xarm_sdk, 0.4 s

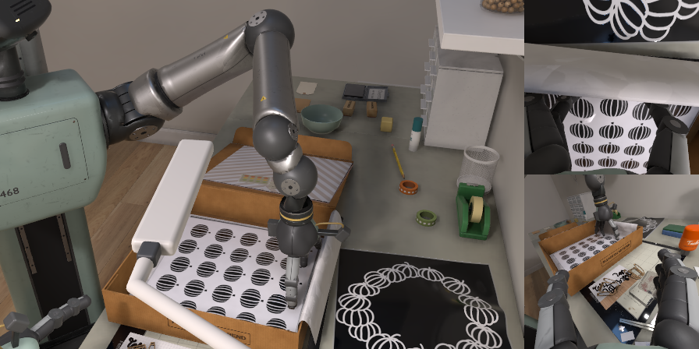R 555 -16 126, -5 97 -22, 99 3 -10, 126, tips 0 -75 145, 23 74 147, 0 74 147, -23 74 147. L 522 374 27, 5 5 -100, 69 -72 0, 95, tips 0 59 147, 23 -98 133, 0 -54 148, -23 -98 133. Camera 1146 -97 766, -72 44 -54, 52 85 1
right.set_servo_cartesian([555.4, -15.6, 125.9, -156.1, -75.9, 68.3])
right.set_gripper_position(850)
right.move_thumb(0.0, -75.3, 145.1)
right.move_index(23.0, 73.6, 146.7)
right.move_middle(0.0, 73.6, 146.7)
right.move_ring(-23.0, 73.6, 146.7)
left.set_servo_cartesian([521.6, 373.8, 27.3, -179.9, -3.8, 44.0])
left.set_gripper_position(642)
left.move_thumb(0.0, 58.9, 146.7)
left.move_index(23.0, -97.6, 133.4)
left.move_middle(0.0, -54.0, 148.2)
left.move_ring(-23.0, -97.6, 133.4)

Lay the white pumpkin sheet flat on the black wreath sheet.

right.set_servo_cartesian([556.3, -15.6, 125.3, -156.1, -75.8, 68.2])
left.set_servo_cartesian([522.6, 373.6, 21.0, -180.0, -3.6, 43.9])
left.set_gripper_position(525)
left.move_thumb(0.0, 55.0, 146.7)
left.move_index(23.0, -89.9, 139.5)
left.move_middle(0.0, -48.7, 147.5)
left.move_ring(-23.0, -89.9, 139.5)
